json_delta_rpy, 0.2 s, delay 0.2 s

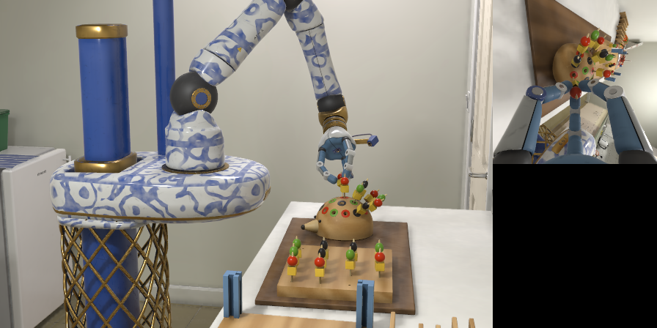R 401 58 113, 19 -78 -59, -42 -61 67, 14, tips 0 -13 146, 13 8 146, -15 9 146. Base. Camera 558 -1656 503, -22 96 -20, 98 22 -1

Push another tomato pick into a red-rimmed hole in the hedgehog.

{"arm": {"position": {"x": 0.4, "y": -0.4, "z": -1.0}, "grip": 0.00}}
